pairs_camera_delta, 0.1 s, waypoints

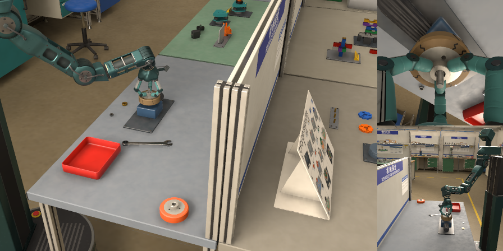R -182 -139 1933, -2 83 55, -3 55 -83, 25, tips 0 -21 135, 18 10 136, -18 10 136. Base. Camera 1059, 2 -83 -55

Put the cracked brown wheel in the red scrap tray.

position x=+0 y=-21 z=-14 grip=-15 thumb thumb_x=+0 thumb_y=+9 thumb_z=-5 index index_x=-13 index_y=-7 index_z=-9 middle middle_x=+15 middle_y=-9 middle_z=-10 | base forward=+0 left=+0 turn_left=+0.0
